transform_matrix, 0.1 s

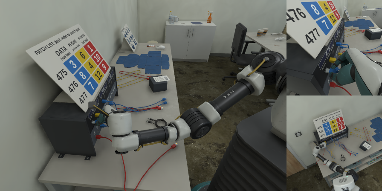R 619 -459 181, 52 -44 -73, -58 -81 7, 1, tips 12 36 124, 16 59 125, 7 45 63, -10 43 56, -22 42 51. Base. Camera 672 86 683, -37 -72 -58, -89 46 0
matrix: 0.627 -0.577 0.523 0.619 -0.385 -0.813 -0.436 -0.459 0.678 0.072 -0.732 0.181; gripper: 0.001; thumb: 0.012 0.036 0.124; index: 0.016 0.059 0.125; middle: 0.007 0.045 0.063; ring: -0.010 0.043 0.056; little: -0.022 0.042 0.051
base: 0.000 0.000 0.000

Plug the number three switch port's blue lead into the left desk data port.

matrix: 0.628 -0.576 0.523 0.615 -0.384 -0.814 -0.436 -0.457 0.677 0.073 -0.732 0.180; gripper: 0.000; thumb: 0.019 0.059 0.115; index: 0.020 0.036 0.115; ring: -0.011 0.042 0.056
